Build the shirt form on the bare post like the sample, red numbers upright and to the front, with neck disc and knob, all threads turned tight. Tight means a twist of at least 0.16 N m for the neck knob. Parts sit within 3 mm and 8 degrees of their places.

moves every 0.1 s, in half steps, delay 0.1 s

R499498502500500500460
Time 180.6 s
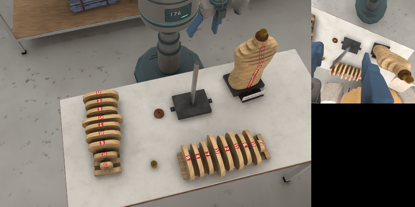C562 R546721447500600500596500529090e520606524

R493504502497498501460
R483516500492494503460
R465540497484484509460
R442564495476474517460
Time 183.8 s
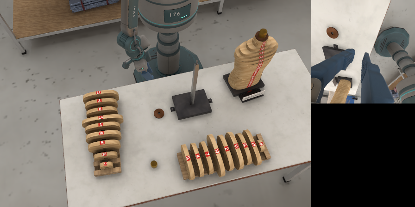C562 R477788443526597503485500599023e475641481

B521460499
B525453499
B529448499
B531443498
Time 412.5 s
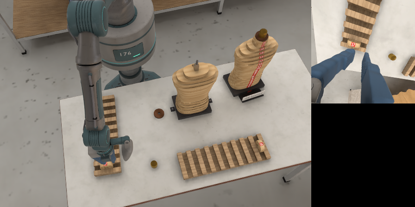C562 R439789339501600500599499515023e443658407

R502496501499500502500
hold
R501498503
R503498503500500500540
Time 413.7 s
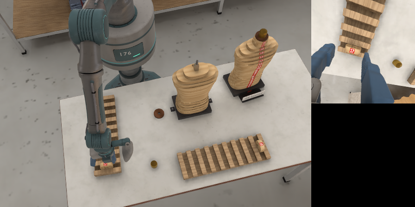C562 R438801342500600500599500514070e442664405

R496540509
R496536505
R497534503
R497532501
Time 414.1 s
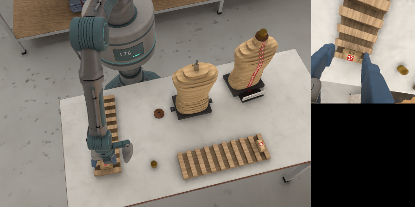C562 R437809343500600500599500514070e441670403

R499526502
R499516502
hold
R499500502
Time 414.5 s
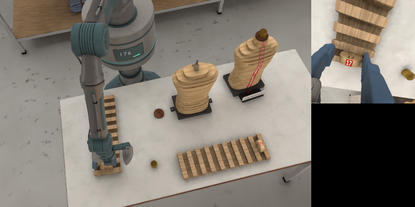C562 R437814343500600500599500514070e441674402

hold
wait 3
R503496503
R505494504
hold
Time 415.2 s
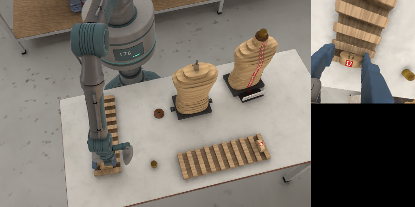C562 R437814343500600500599500514070e441674402

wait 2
R501498503500500500460
R499498502500500500460
R499498502500500500460
hold
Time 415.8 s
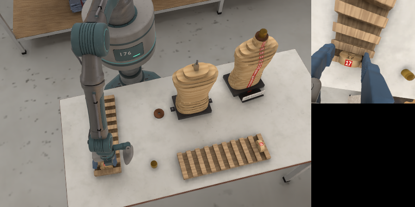C562 R437814343500600500599500514070e441674402

hold
hold
hold
R501496503500500500460
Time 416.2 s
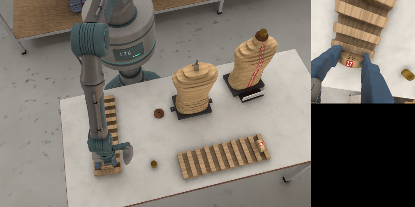C562 R437814343500600500599500514054e441674402

R501496503500500500490
R502496501499500502490
R502496501499500502490
R499496502
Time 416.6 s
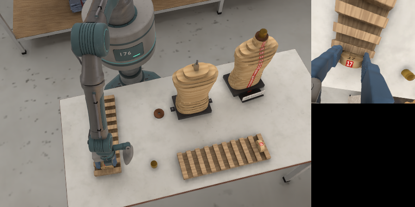C562 R437813343500600500599500514054e441674402

hold
hold
R499498502
hold
R499498502
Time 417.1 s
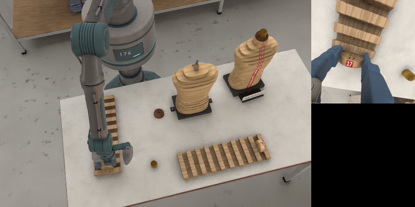C562 R437814343500600500599500514054e441674402

R499496502
R499490502
R501478503
R501458503
R501430503501502498500
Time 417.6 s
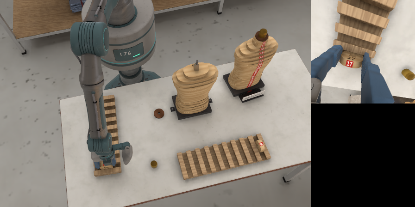C562 R436811343500600500599500514054e441671403

R500406504501506496500
R499398508504514489500
R497404514505526481500
R490412520510538469500
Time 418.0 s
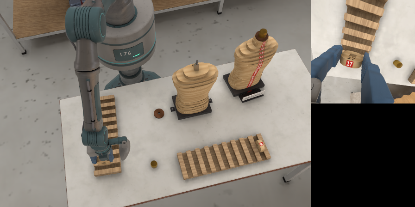C562 R436793344505600501600495507054e438656408

R487418527511548461500
R483422532512552453500
R480424535513554451500
R478424534511556449500
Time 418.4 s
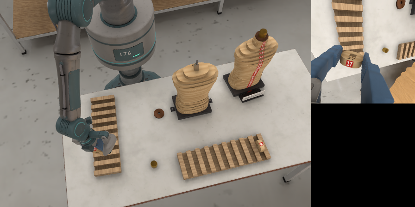C562 R433776349533594501591469473054e425647415

R477426536511556449500
R475428537511554449500
R470428538510554448500
R468430537510554448500
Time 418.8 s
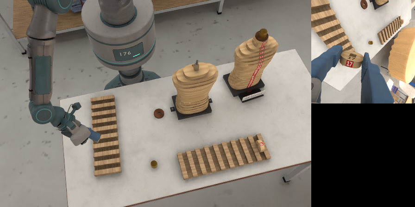C562 R428762356562578488557445439054e412641424

R466432538509554450500
R467432536509554450500
R464434537509554450500
R462436537507554449500
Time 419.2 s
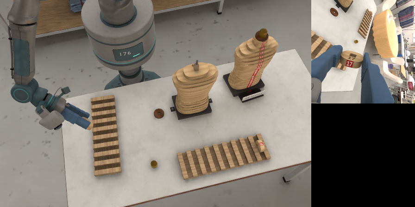C562 R421748364577553464508437423054e401636435

R459438538507552449500
R459438538507552449500
R459438540507554449500
R459440540507554449500
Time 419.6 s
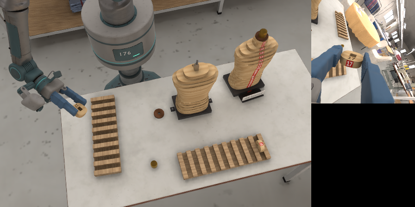C562 R412735371572528437456448427054e394632445

R456440541506554451500
R454442540504554450500
R454442540504552450500
R454446540503550454500
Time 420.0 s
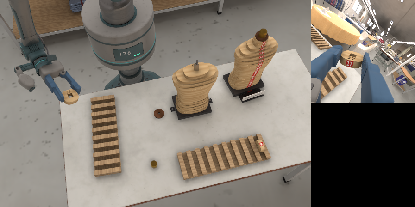C562 R402724379549509413417474451054e392626455

R460452536501544460500
R472464528499534470500
R483478517498520482500
hold
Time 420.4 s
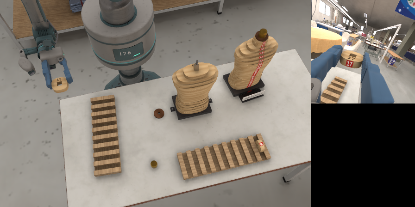C562 R395715386523500403403498477054e394622460

R500496504501502498500
R501496503500500500500
hold
B500501500
